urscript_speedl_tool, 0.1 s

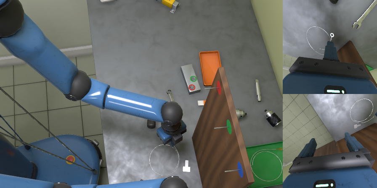R 84 1264 187, 0 100 0, 21 0 98, 94. L 111 1401 433, 8 99 -12, 85 0 53, 0. Base. Camera 1485, 0 91 41, 100 0 0

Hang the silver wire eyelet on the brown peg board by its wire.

speedl(in_tool([0.000, 0.000, 0.000, 0.00, 0.00, 0.00]), a=5) # right
rq_move(0) # right
speedl(in_tool([-0.018, -0.015, -0.195, 0.00, 0.00, 0.00]), a=5) # left
rq_move(255) # left
set_base([0.000, 0.000, 0.00])
